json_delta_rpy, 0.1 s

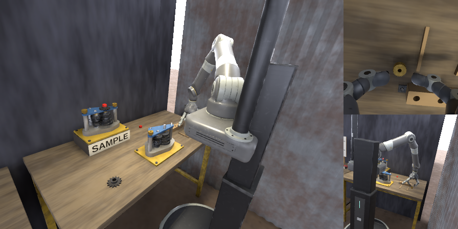R 439 -378 46, -1 1 -100, -9 100 1, 37, tips 0 -31 158, 30 125 157, 0 29 160, -30 122 159. Base. Camera -159 665 589, 56 -74 -37, -77 -63 9

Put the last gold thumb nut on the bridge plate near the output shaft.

{}
